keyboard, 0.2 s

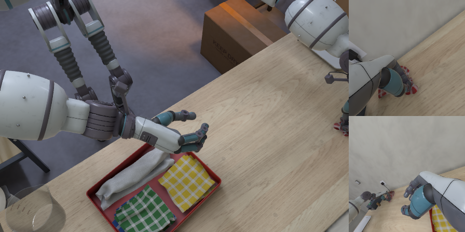R 56 704 385, 74 40 53, 58 1 -81, 26, tips 21 35 153, 30 81 155, 6 81 155. L 593 920 495, 0 100 0, -51 0 86, 0, tips 20 -51 153, 28 -62 154, 6 -65 154. Base. Camera 1790, 0 87 50, 100 0 0

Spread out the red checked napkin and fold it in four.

R> x1 L> a2 r6 w1
